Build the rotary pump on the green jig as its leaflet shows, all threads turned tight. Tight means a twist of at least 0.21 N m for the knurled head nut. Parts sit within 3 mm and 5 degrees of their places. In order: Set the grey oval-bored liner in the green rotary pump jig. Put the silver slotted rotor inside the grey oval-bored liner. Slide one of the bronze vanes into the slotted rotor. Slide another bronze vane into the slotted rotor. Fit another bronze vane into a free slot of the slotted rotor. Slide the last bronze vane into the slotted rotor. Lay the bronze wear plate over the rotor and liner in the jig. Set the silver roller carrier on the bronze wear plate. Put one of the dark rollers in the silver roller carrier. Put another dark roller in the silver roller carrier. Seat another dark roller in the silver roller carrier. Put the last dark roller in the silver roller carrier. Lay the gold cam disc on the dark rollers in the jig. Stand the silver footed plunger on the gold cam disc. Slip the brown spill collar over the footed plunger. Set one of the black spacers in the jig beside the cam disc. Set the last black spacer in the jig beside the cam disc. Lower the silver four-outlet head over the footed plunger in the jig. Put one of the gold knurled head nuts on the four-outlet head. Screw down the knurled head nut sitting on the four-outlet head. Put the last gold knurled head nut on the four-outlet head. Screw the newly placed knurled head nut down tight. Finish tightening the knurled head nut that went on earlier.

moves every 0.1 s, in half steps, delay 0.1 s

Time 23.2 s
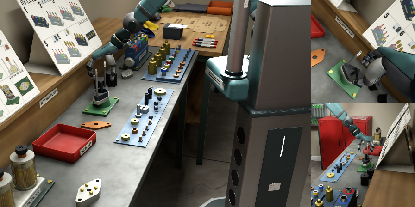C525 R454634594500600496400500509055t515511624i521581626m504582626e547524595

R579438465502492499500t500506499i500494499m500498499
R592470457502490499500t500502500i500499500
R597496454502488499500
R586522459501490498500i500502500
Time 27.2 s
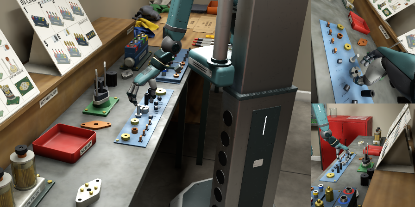C525 R493656585500600500408500461049t515515624i521579625m504579625e542519610

hold
hold
R499510498
R500520500
R500524500
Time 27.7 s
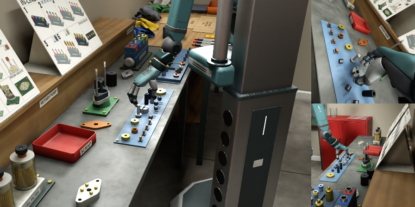C525 R493657585500600500408500461049t515515624i521579625m504579625e542520609

R500520500
R500514500
R500510500
hold
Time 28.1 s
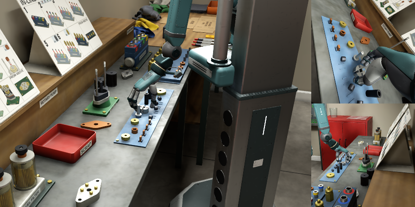C525 R493662585500600500408500461049t515515624i521579625m504579625e538523608

hold
hold
Rt500512500i500488500m500489500
hold
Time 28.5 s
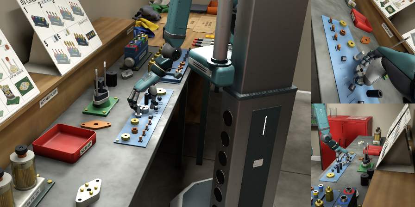C525 R493662585500600500408500461049t515515624i521579625m504579625e537524608

Rt500504500i500496500m500496501
Rt500506499i500498499m500501500
Rt501516495i500491497m500498498
Rt502525492i499485495m500494497
Rt502522493i499485496
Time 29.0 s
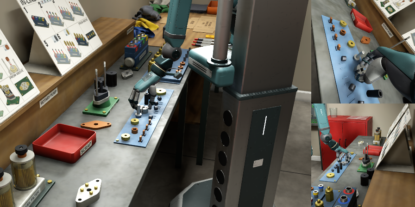C525 R493662585500600500408500461031t515525624i521571625m504571625e537524608

Rt502523493i499482495m501491498
R500498500
R500494500
R500482500i499483496
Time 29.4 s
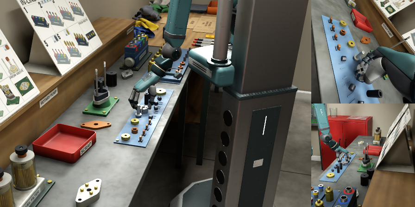C525 R493662585500600500408500461030t515525624i521570625m504571625e537524608

R501468502
R493450506500502500500
R485432513500504500500
R465432524500510500500
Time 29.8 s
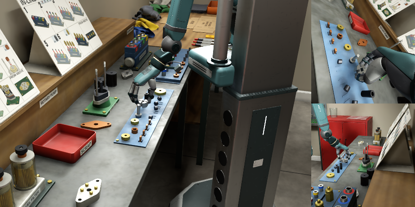C525 R492654585500600500408500462030t515525624i521570625m504571625e543519610

R443444541500514500500
R433464548500516500500
R435480548500516500500
R447492540500512500500
